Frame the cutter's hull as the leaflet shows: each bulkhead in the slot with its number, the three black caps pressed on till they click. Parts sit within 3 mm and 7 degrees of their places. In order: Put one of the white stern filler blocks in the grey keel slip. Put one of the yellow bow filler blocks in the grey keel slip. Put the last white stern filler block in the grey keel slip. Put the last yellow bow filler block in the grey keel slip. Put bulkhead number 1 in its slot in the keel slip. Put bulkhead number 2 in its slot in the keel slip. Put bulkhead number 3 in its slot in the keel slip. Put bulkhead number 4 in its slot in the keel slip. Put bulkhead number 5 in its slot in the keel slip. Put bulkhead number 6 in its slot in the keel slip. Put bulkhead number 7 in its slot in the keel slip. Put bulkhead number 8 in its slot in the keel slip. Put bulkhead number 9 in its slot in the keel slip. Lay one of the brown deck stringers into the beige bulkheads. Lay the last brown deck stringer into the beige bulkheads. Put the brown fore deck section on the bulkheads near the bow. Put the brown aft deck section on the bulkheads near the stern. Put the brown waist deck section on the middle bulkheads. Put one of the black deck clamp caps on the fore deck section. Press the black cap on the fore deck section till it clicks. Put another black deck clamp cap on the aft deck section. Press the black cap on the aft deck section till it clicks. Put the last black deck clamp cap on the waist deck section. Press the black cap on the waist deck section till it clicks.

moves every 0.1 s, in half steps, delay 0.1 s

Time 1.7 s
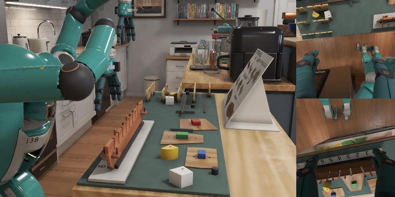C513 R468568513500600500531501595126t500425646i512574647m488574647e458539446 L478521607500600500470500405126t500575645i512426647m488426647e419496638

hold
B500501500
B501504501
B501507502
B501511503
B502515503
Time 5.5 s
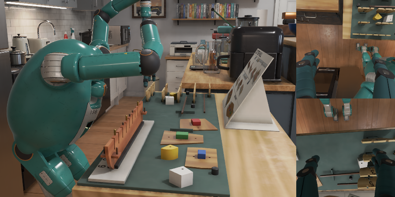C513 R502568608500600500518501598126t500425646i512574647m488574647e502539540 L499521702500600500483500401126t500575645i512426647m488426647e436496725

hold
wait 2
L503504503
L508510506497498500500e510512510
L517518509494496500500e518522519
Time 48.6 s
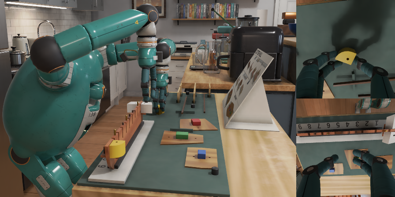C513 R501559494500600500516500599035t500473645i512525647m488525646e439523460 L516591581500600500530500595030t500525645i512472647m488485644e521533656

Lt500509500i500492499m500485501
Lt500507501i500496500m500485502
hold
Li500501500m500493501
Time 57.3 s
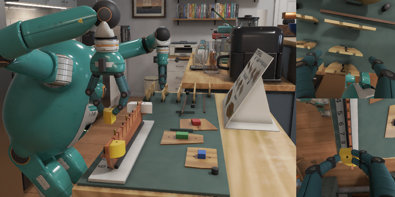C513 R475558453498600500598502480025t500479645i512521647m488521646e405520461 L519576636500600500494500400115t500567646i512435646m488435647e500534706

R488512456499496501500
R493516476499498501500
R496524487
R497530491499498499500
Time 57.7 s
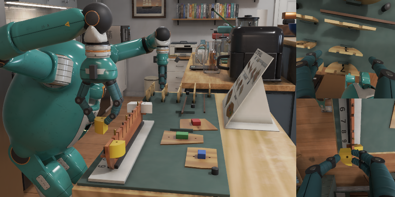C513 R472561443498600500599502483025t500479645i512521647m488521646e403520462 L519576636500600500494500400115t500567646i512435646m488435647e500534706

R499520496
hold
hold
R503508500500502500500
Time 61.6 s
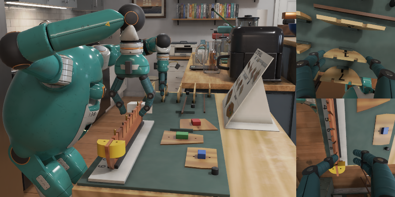C513 R493560461500600500599500483035t500474645i512526646m488526646e421521459 L519584635500600500494500400097t500558646i512444647m488443647e500537707

R515496513t500503500i500497500m500498500 Lt500497501i500505501m500502501
Rt500499500i500501500m500500501 Lt500492501i500509501m500507501
Lt500491500i500509500m500508500
Ri500501500 Lt500491500m500506500
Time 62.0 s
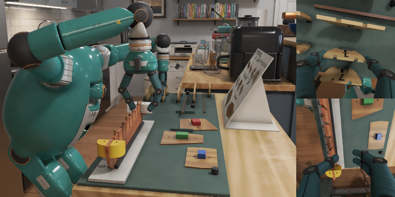C513 R497559465500600500599500483032t500475645i512524646m488525646e426521459 L519584635500600500494500400093t500555647i512445647m488446648e500537707

Li500511501m500504500
L500498500t500492500i500513501m500504500
L500484500
L500470494501498499500t500491499i500514500m500503499
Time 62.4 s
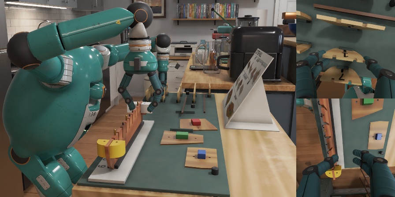C513 R497559465500600500599500483034t500474645i512525646m488525647e425521459 L519583635500600500494500400087t500553646i512444647m488453648e500537707

L493458470501486499500
R500500500 L487454443500474500500
L482462420500466500500t500493500i500512500
L479474409500462500500t500495500i500510500m500497500e548470417
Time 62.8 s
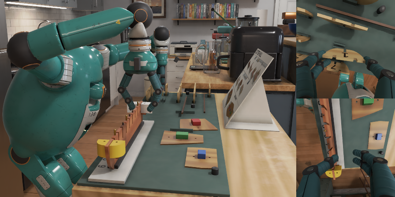C513 R497559465500600500599500483034t500474645i512525646m488525647e425521459 L517574627500600501508501400086t500553645i512444646m488455647e505534700

L479480403500460500500t500497501i500509501m500496501e541456413
L478478402500458500500t500498500i500508501m500495500
L478478402500456500500i500507501m500496500
L479480403499456499500
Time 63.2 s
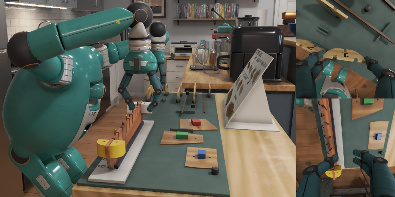C513 R497559465500600500599500483034t500474645i512525646m488525647e425521459 L512570606500600501538501407089t500554645i512445646m488452647e514527681

L478480405497458500500t500494501i500508501m500501500
L478478405497458500500t500491501i500510501m500503500
L478478402499458499500t500489501i500512501m500505500
L478480402500458500500m500505500
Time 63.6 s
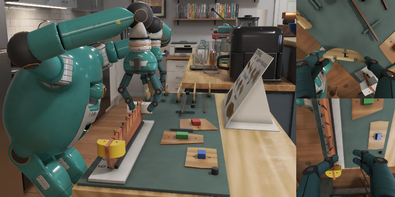C513 R497559465500600500599500483034t500474645i512525646m488525647e425521459 L507565584501600501565500424088t500554646i512445646m488452647e518522660

L476478403500458500500t500489500i500514500m500504500
L478478405499460499500t500491500i500513500m500502500
L478480405499460499500t500493500i500512500m500499500
L478480405497458500500t500495500i500510501m500497500
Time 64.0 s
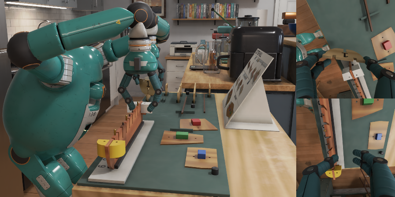C513 R497559465500600500599500483034t500474645i512525646m488525647e425521459 L502560563501600501586500448085t500552646i512444646m488456647e515516638

L478482402497458500500t500497500i500509501m500496500
L478484402499458499500t500497500i500508501m500496500
L478490405499460499500t500498500m500497500
L479498415499464499500i500507501m500497500
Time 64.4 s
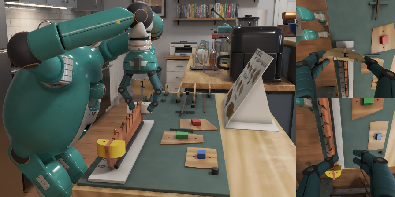C513 R497559465500600500599500483034t500474645i512525646m488525647e425521459 L497557542501600501598499478089t500554645i512444646m488452647e506511617

L488510442499474499500m500499500
L495518472499486499500t500493501i500509501m500501500
L499514490t500490501i500511501m500504500
Lt500488501i500513501m500506500
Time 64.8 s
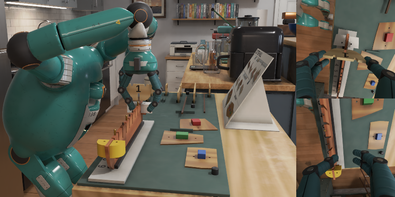C513 R497559465500600500599500483034t500474645i512525646m488525647e425521459 L494559531501600501600499495089t500554645i512445646m488451647e499512605

Li500514500
Lt500490500
Lt500493500i500512500m500499500
L503502500497500500500t500495500i500510501m500497500
L504506501494500500500t500496500i500509501m500496500
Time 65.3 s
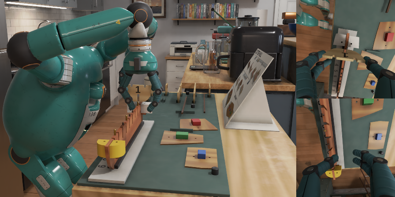C513 R497559465500600500599500483034t500474645i512525646m488525647e425521459 L494559531502600500600499495085t500553646i512444646m488456647e499512605

L503508503t500497500i500508501m500496500
L501506501t500497500m500497500
L500506500t500498500i500507500m500497499
L500506500t500496501m500499500
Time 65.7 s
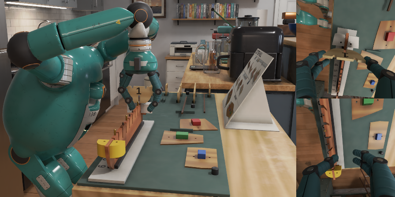C513 R497559465500600500599500483034t500474645i512525646m488525647e425521459 L495561531502600498600498495089t500554645i512444646m488452647e500513606

L500508500t500494501i500510501m500501500
L500510500t500492501m500503501
L500518500t500490500i500511501
L500524500t500489500i500512501m500504500
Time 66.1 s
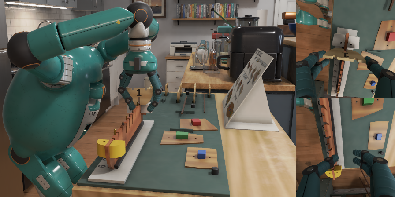C513 R497559465500600500599500483034t500474645i512525646m488525647e425521459 L495562531501600498600498495089t500554646i512445646m488452647e501514606

L500524500t500489500i500514501m500504500
L503522500
L500518500t500492501i500512501m500501500
L500512500t500495501i500511501m500498500
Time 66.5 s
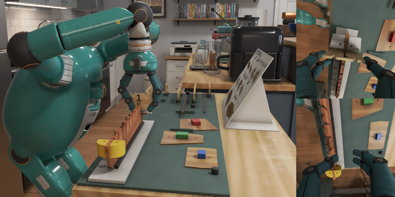C513 R497559465500600500599500483034t500474645i512525646m488525647e425521459 L495567531501600498600498495085t500552646i512444646m488456647e502516607

L500512500t500496500i500509500m500496499
L500514500t500497500m500495500
L500518500t500498500i500508501
L501522499i500507501m500497500
